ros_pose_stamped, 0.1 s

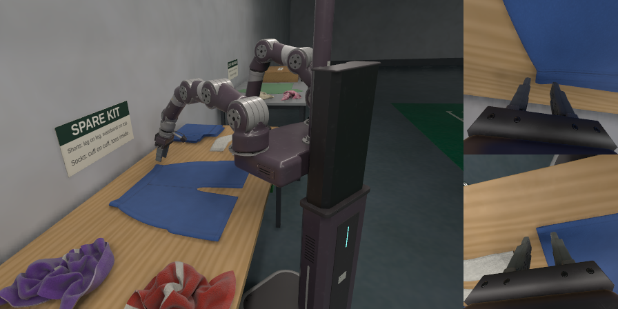R 411 -125 854, 1 0 -100, -61 79 0, 41. L 674 231 858, 29 19 -94, -57 82 -1, 41. Base. Camera -608 767 1401, 74 -56 -38, -62 -78 -5
right_pose: {position: {x: 0.4109, y: -0.1252, z: 0.8543}, orientation: {x: -0.322, y: 0.947, z: -0.001, w: 0.003}}
right_gripper: {position: 0.0410}
left_pose: {position: {x: 0.6744, y: 0.2314, z: 0.8577}, orientation: {x: -0.294, y: 0.940, z: 0.048, w: 0.167}}
left_gripper: {position: 0.0410}
base: {forward: 0.0000, left: 0.0000, turn_left: 0.000}

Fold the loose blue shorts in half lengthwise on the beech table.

right_pose: {position: {x: 0.4097, y: -0.1231, z: 0.8485}, orientation: {x: -0.323, y: 0.947, z: -0.001, w: 0.003}}
left_pose: {position: {x: 0.6746, y: 0.2345, z: 0.8525}, orientation: {x: -0.294, y: 0.940, z: 0.048, w: 0.167}}
base: {forward: 0.0000, left: -0.0003, turn_left: 0.000}
